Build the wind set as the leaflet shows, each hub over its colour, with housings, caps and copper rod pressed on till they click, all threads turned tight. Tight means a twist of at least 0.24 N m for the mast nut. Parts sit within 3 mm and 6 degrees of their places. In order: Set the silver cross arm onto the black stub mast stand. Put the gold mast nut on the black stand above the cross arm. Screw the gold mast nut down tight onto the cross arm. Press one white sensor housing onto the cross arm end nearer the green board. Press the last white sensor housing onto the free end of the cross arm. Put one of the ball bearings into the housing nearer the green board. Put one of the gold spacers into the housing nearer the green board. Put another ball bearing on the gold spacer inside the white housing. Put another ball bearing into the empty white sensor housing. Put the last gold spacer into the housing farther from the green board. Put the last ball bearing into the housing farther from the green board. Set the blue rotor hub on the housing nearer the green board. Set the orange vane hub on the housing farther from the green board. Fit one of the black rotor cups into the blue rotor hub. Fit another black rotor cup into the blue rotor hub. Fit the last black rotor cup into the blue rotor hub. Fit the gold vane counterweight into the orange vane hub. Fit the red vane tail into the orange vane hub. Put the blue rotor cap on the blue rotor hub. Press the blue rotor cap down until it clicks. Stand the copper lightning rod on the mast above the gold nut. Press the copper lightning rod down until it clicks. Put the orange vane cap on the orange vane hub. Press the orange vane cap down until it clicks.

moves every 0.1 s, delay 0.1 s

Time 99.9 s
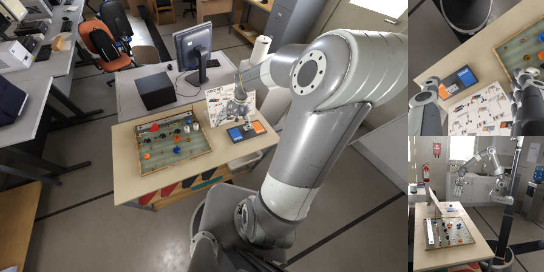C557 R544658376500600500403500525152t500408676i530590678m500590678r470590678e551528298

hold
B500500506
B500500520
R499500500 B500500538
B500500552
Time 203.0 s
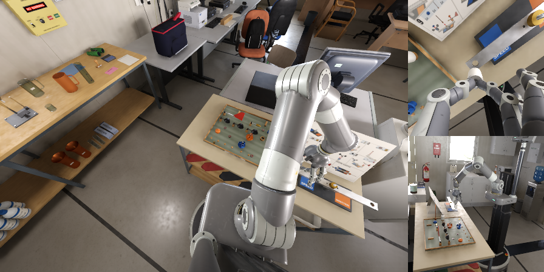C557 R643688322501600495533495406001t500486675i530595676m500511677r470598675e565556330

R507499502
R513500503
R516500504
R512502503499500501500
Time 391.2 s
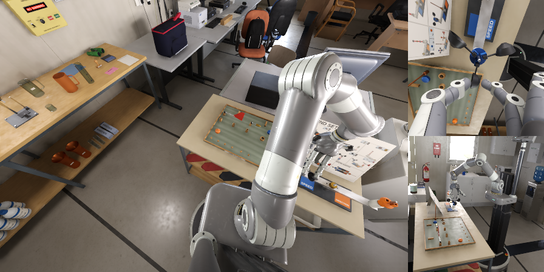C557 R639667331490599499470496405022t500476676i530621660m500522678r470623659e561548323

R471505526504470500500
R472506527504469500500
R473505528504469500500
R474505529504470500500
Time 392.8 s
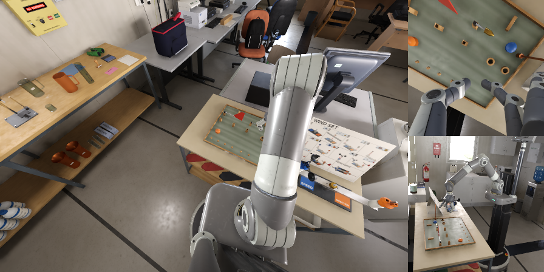C557 R600684386493600504600507504022t500476676i530621660m500522678r470622659e556550326

R493522537504470498500
R494522538504470497500
R496523539504470497500
R497523539504470497500
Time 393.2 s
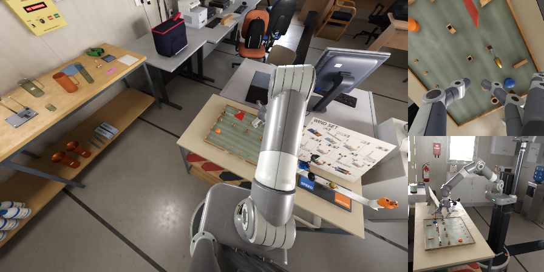C557 R597694402494600506587502549022t500476676i530621660m500522678r470622659e561561334

R500521537504472497500
R500518533503475498500
R501514525503482498500
R502509516502489498500
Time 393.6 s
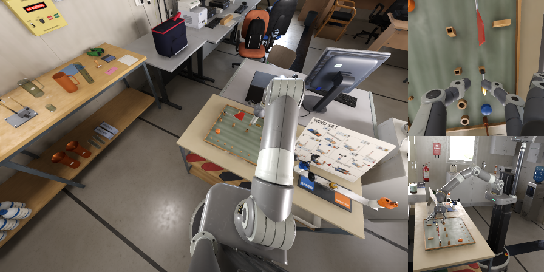C557 R596703419494600508558497582022t500476676i530621660m500522678r470622659e566576341

R501504507501495499500
R500501502501499500500
R501500500
hold
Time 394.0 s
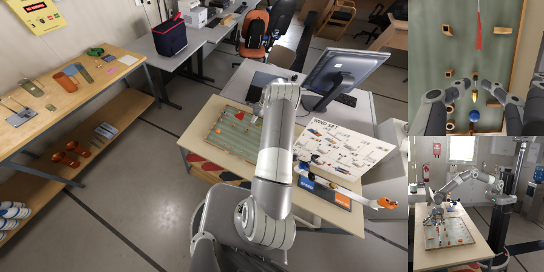C557 R596706423495599509549495587022t500476676i530621660m500522678r470622659e567581343

hold
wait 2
R500503500
R499508500
R499514501
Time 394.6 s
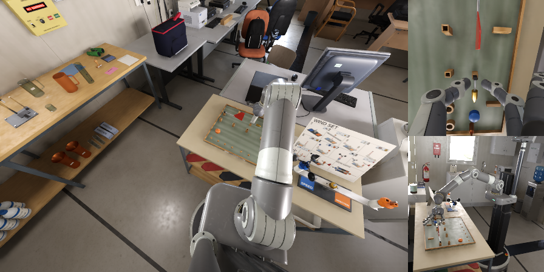C557 R596706423495599509549495587022t500476676i530621660m500522678r470622659e567581343

R500517501
R500515500
R500510499
R500504500
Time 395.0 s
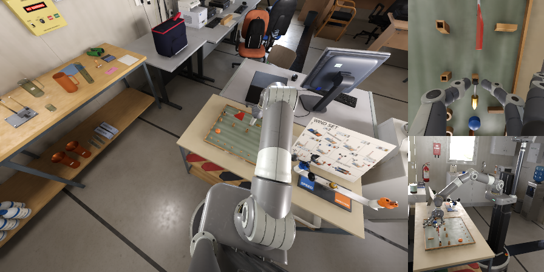C557 R596713423495599509549495587022t500476676i530621660m500522678r470622659e568585344

hold
hold
Rt500504500i500504497m500495500r500502498
hold
Rt500504500m500494500
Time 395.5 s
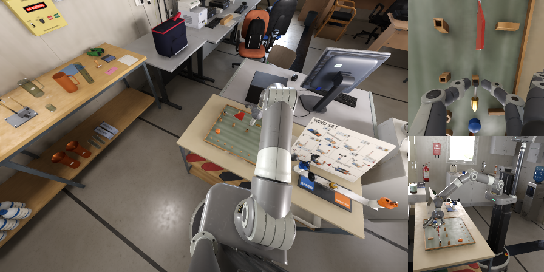C557 R596714423495599509549495587021t500477676i530622660m500521678r470622659e568586345

Rt500504500m500494499r500503497
Rt500504501m500494500
Rt500504500m500495500
Rt500505500m500501500
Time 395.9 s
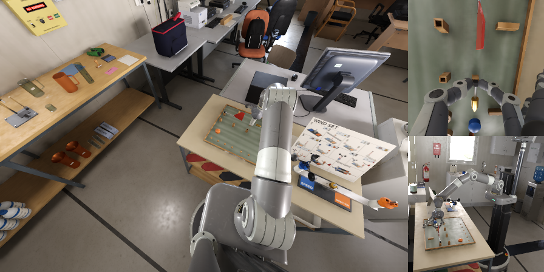C557 R596714423495599509549495587009t500482676i530625657m500514678r470621660e568586345

Rt500505498i500499501m500492497r500503497
Rt500515493i500495504m500476488r500500499
Rt500523488i500493506m500462478r500497503
Rt500526486i500493506m500459475r500494505
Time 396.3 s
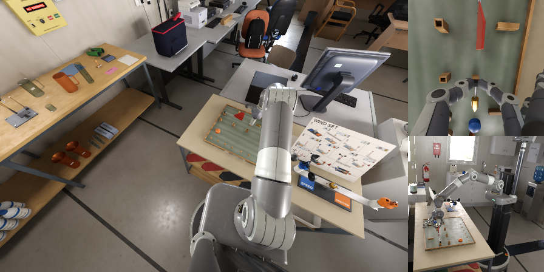C557 R596714423495599509549495587005t500484676i530623658m500513678r470620661e568586345

Ri500492506r500494505
Ri500492506r500493505
Ri500492506r500494504
Ri500492505r500496503
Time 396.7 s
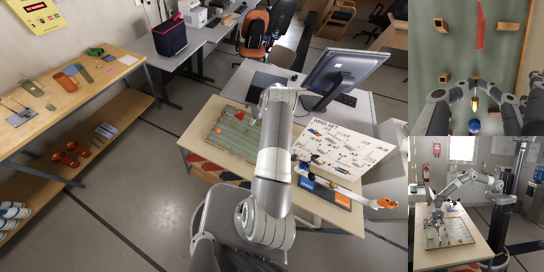C557 R596714423495599509549495587003t500486675i530614666m500512678r470612667e568586345

R500499500i500492505r500495503
R500494500
R500486499i500493504r500498501
R502473497500502500500r500497501
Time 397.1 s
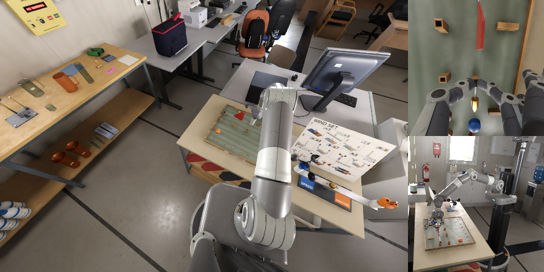C557 R596713423495599509549495587003t500486675i530605671m500512678r470606671e568585344

R505464494499504500500
R512459487499508500500i500497501r500496502
R519457480498512501500i500497501m500460475r500494503
R522456477498514501500
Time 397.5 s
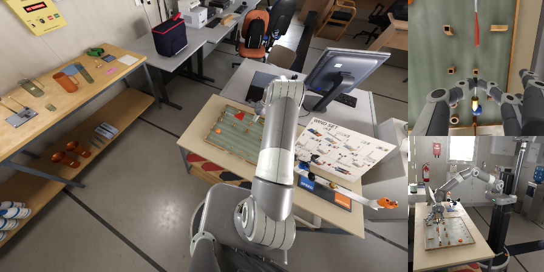C557 R599699420496600509555495583003t500486675i530599675m500512678r470603673e567574340

R521457477498514501500i500496501e497471484
R520457477498514501500r500497501
R521458477498515501500
R524461474497516501500r500497501
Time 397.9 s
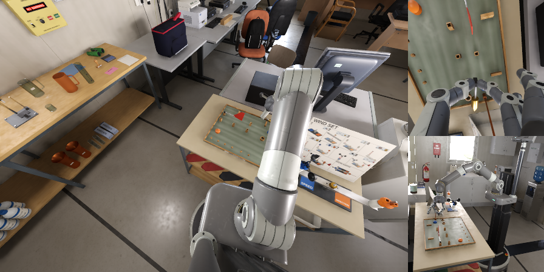C557 R608680410496600508571497570003t500486675i530595676m500512678r470597675e567560332

R527465471497518501500
R529470469497520501500
R530475466497521501500
R532476465497522500500
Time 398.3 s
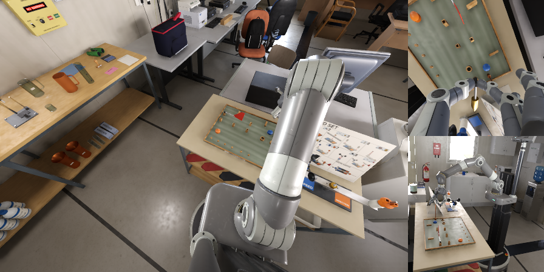C557 R620664398496600506588500548003t500486675i530594676m500512678r470595676e567551324

R532476465498522500500
R532477465498522500500
R533481464497522500500
R534490463497523500500
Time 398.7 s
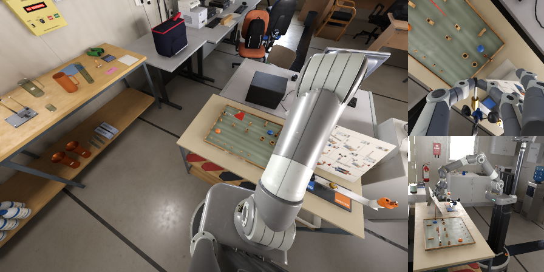C557 R634654382498600505599501516003t500486675i530594676m500512678r470595676e569545318

R535499462498524500500
R535503462498524500500
R535505462498524500500
R535506461498524499500
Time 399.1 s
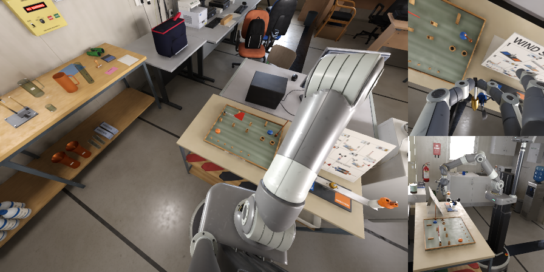C557 R649652366499600502598502479003t500486675i530594676m500512678r470595676e573544315

R536506461498524499500
R535505461498523499500
R535505461498524499500
R535505462498524499500e517513504
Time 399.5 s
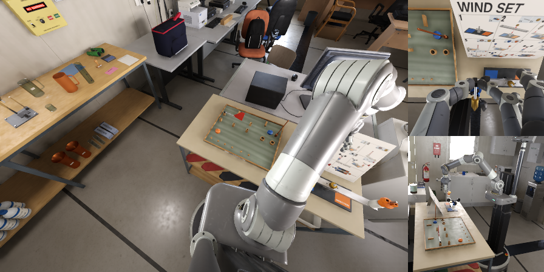C557 R665654348500600500584500445003t500486675i530594676m500512678r470595676e580547315

R535505462498524498500
R535505462499524498500
R535505461499524498500
R535505461499524498500
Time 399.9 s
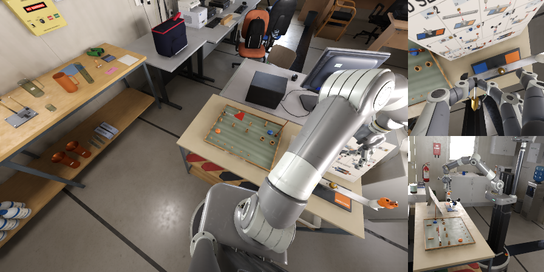C557 R681657331501600497557497418003t500486675i530594676m500512678r470595676e589553316

R535506462499524498500
R535506461499524498500
R535505461499524497500
R535505461499524497500
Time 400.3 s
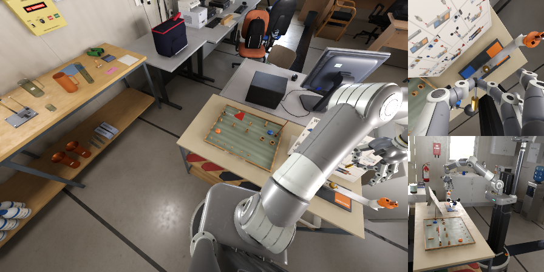C557 R696659314502600495523495403003t500486675i530594676m500512678r470595676e601561314

R535505461499524497500
R535505462500524497500
R535506462500524497500
R534508462500524497500
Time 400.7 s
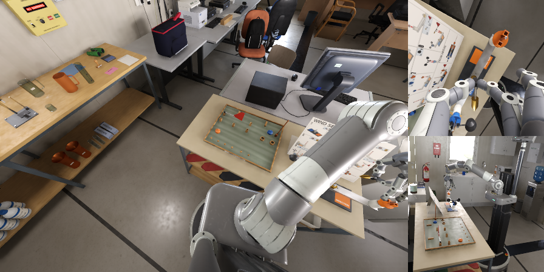C557 R712662297503600493486494401003t500486675i530594676m500512678r470595676e613571309

R532512463500522497500
R526521471500517497500
R517527481500512498500
R508524491500506498500
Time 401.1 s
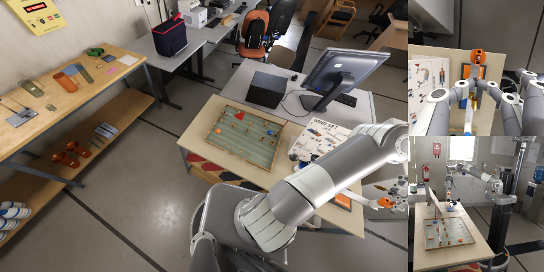C557 R726668282504600492454494411003t500486675i530594676m500512678r470595676e626583300

R503516497
R500507500
hold
hold
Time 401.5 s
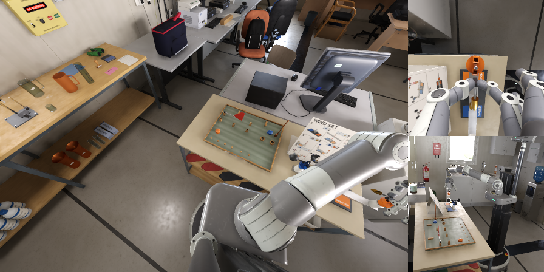C557 R728676279505600491449495414003t500486675i530594676m500512678r470595676e629588299

hold
hold
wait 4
R501499500500501501500
R503500498500501502500
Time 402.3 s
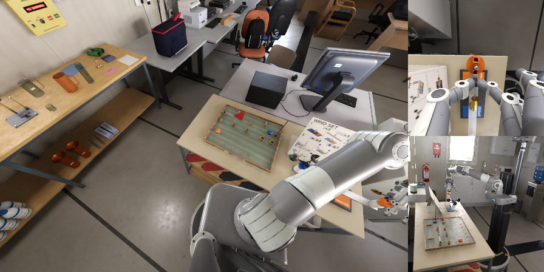C557 R728676279505599491449495414003t500486675i530594676m500512678r470595676e629588299

R505501497500500503500
R505501497501500503500
R505500497501500503500
R505501497501501502500
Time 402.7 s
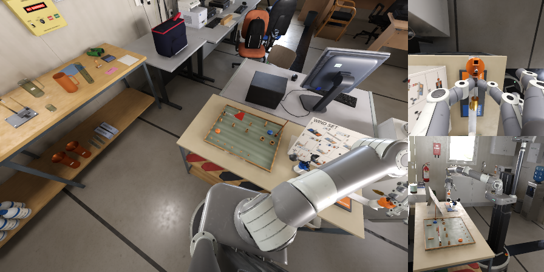C557 R730676278501600492449493414003t500486675i530594676m500512678r470595676e632592295

R505501497501501502500
R503502498500500502500
R501503498
R500503500
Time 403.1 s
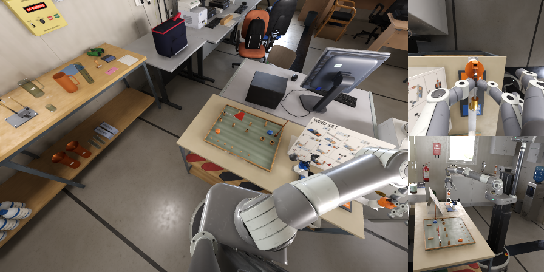C557 R732677277498600492449492415003t500486675i530594676m500512678r470595676e635596289

R500503500
R500504500
R500505500
R499505500
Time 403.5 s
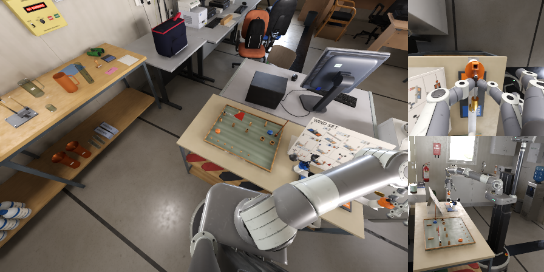C557 R732679277498600492449492415003t500486675i530594676m500512678r470595676e636597289

R499505500
R500505500
R500505500
R500505500
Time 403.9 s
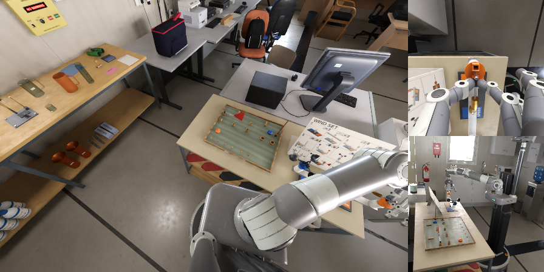C557 R732681277498600492449492415003t500486675i530594676m500512678r470595676e636598289

R500503500
R500501500
hold
hold
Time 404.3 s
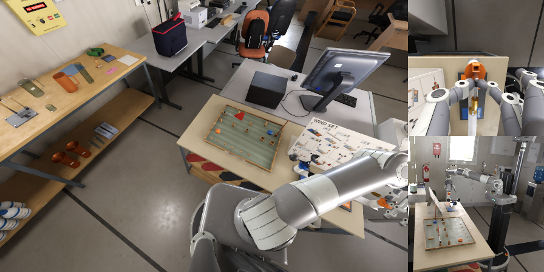C557 R732682277498600492449492415003t500486675i530594676m500512678r470595676e636599289

Rt500522489m500463477
Rt500510496m500482492
Rt500499500m500500501
Rt500498500m500501500
Rt500497500m500503500
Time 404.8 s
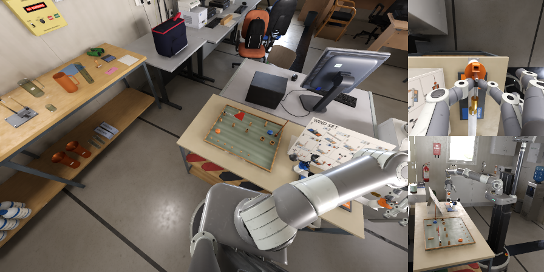C557 R732682277498600492449492415006t500484675i530594676m500513678r470595676e636599289

Rt500497500m500503499
Rt500493500i500511495m500508499r500511494
Rt500492500i500520489m500507500r500517491
Rt500494500i500517490r500517491
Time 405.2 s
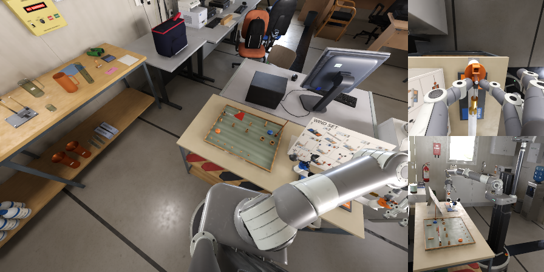C557 R732682277498600492449492415016t500479675i530599674m500518677r470599674e636599289

Rt500498501i500516489m500502501r500516490
Ri500511492r500514489
Ri500508494
Rt500501500i500506496r500507494
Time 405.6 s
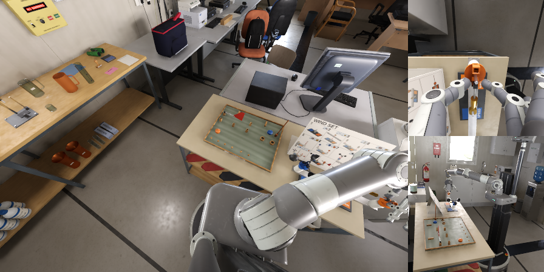C557 R732682277498600492449492415023t500476676i530619661m500522678r470619661e636599289

Ri500505496
hold
R500496500
R500489500i500503497
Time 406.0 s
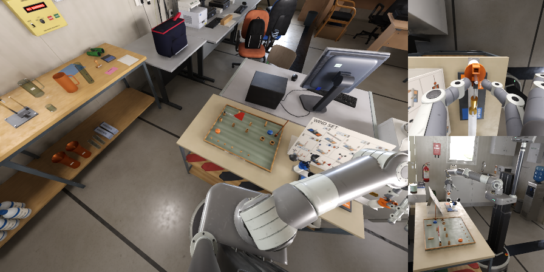C557 R732682277498600492449492415023t500476676i530622659m500522678r470625657e636599289

R497478503500499501500
R492468507501497501500
R482468517501491501500
R470475528501486502500e475468533
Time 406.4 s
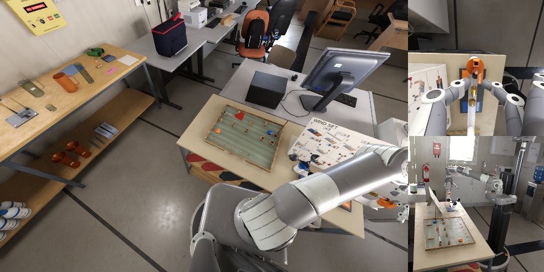C557 R730672279498600493452492413023t500476676i530622659m500522678r470625657e634593290

R464487535501483502500
R462496537501481502500
R460500537502481503500
R460500537502481503500
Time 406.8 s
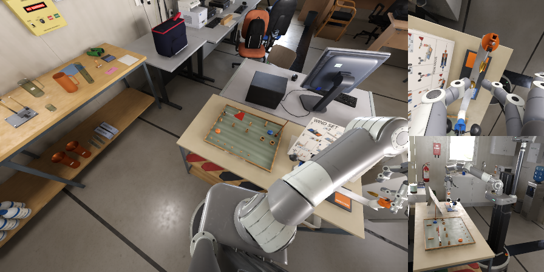C557 R714667294497600494477494403023t500476676i530622659m500522678r470625657e621579305

R460501537502481502500
R460501537501481502500
R461501537501481502500
R461501537502481502500
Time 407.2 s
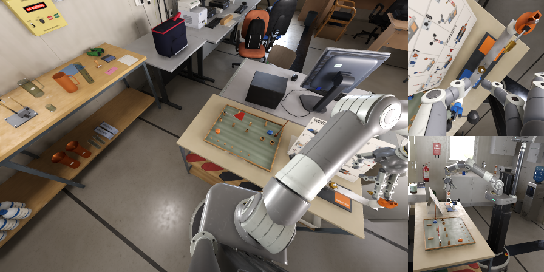C557 R696667310496600496507496400023t500476676i530622659m500522678r470625657e607568314

R461501537502481502500
R461500537502482502500
R461500537502482502500
R461501537502481502500
